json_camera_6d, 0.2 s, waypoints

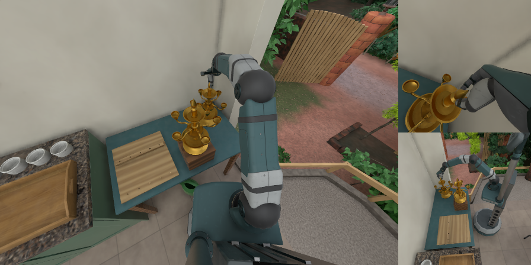R 72 -313 861, -1 56 83, -12 -83 55, 11, tips 13 29 124, 17 65 126, 7 45 70. Base. Head 3 56. Camera 895, 0 -56 -83
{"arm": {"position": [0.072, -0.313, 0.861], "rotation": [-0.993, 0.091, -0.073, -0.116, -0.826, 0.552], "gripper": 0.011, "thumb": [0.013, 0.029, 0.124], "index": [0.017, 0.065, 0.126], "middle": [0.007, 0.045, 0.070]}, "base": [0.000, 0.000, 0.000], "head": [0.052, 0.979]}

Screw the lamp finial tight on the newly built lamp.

{"arm": {"position": [0.072, -0.313, 0.861], "rotation": [-0.993, 0.091, -0.075, -0.117, -0.825, 0.552], "gripper": 0.000, "thumb": [0.016, 0.027, 0.124], "index": [0.015, 0.067, 0.126], "middle": [0.007, 0.044, 0.069]}, "base": [0.000, 0.000, 0.000], "head": [0.052, 0.979]}
